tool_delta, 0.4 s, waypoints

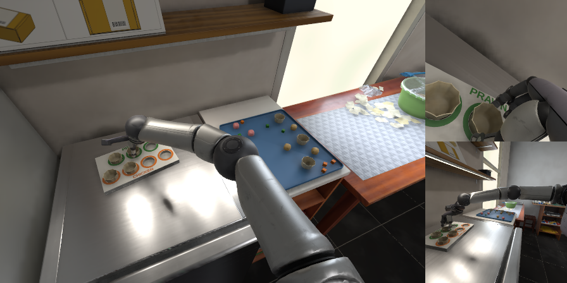R -283 527 490, -24 97 -7, -29 0 96, 26, tips 12 11 105, 13 63 106, 5 36 58, -8 34 51. Base. Camera 561, 0 71 71, 100 0 0

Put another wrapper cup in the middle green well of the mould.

R489501470499501503515t500488500i500516500m500500501r500500501 B500500500
